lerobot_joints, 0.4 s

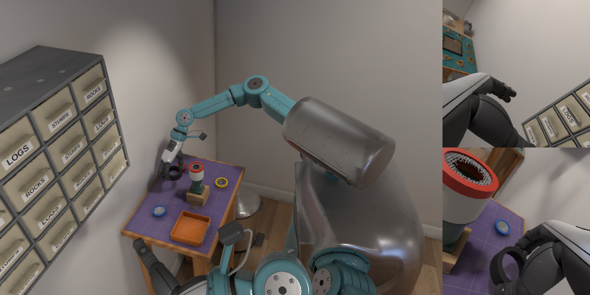R joints 110 52 -120 77 133 -45 -56, 577 -297 84, 0 0 -100, 51 86 0, 53, tips 15 12 125, 21 81 126, 4 79 125. L joints 36 103 26 125 76 -74 145, 444 384 556, 89 -43 -15, -40 -89 21, 96, tips 15 12 123, 21 -106 124, 4 -106 125. Torso joints 267. Base. Camera 272 578 971, 10 -76 -64, -99 -13 0
{"right_j1.pos": 109.5, "right_j2.pos": 52.3, "right_j3.pos": -119.7, "right_j4.pos": 77.1, "right_j5.pos": 133.5, "right_j6.pos": -44.9, "right_j7.pos": -55.8, "right_grip.pos": 55, "right_thumb_x.pos": 15.4, "right_thumb_y.pos": 11.8, "right_thumb_z.pos": 124.6, "right_index_x.pos": 21.1, "right_index_y.pos": 80.6, "right_index_z.pos": 125.6, "right_middle_x.pos": 3.9, "right_middle_y.pos": 79.5, "right_middle_z.pos": 125.1, "left_j1.pos": 35.9, "left_j2.pos": 103.4, "left_j3.pos": 26.2, "left_j4.pos": 125.1, "left_j5.pos": 75.6, "left_j6.pos": -73.9, "left_j7.pos": 145.4, "left_grip.pos": 100, "left_thumb_x.pos": 15.1, "left_thumb_y.pos": 12.0, "left_thumb_z.pos": 123.1, "left_index_x.pos": 21.2, "left_index_y.pos": -105.6, "left_index_z.pos": 124.3, "left_middle_x.pos": 4.1, "left_middle_y.pos": -106.2, "left_middle_z.pos": 125.3, "t1.pos": 267.2, "forward.pos": 0.0, "left.pos": 0.0, "turn_left.pos": 0.0}

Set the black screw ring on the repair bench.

{"right_j1.pos": 100.5, "right_j2.pos": 50.3, "right_j3.pos": -118.5, "right_j4.pos": 74.0, "right_j5.pos": 132.5, "right_j6.pos": -36.4, "right_j7.pos": -54.9, "right_grip.pos": 41, "right_thumb_x.pos": 15.4, "right_thumb_y.pos": 14.8, "right_thumb_z.pos": 124.6, "right_index_x.pos": 21.1, "right_index_y.pos": 78.6, "right_index_z.pos": 125.6, "right_middle_x.pos": 3.9, "right_middle_y.pos": 78.5, "right_middle_z.pos": 125.1, "left_j1.pos": 35.9, "left_j2.pos": 103.3, "left_j3.pos": 26.1, "left_j4.pos": 125.2, "left_j5.pos": 75.5, "left_j6.pos": -73.9, "left_j7.pos": 145.4, "left_grip.pos": 100, "left_thumb_x.pos": 15.1, "left_thumb_y.pos": 11.9, "left_thumb_z.pos": 123.1, "left_index_x.pos": 21.2, "left_index_y.pos": -105.6, "left_index_z.pos": 124.3, "left_middle_x.pos": 4.1, "left_middle_y.pos": -106.1, "left_middle_z.pos": 125.3, "t1.pos": 267.6, "forward.pos": -0.1, "left.pos": -0.2, "turn_left.pos": 0.0}
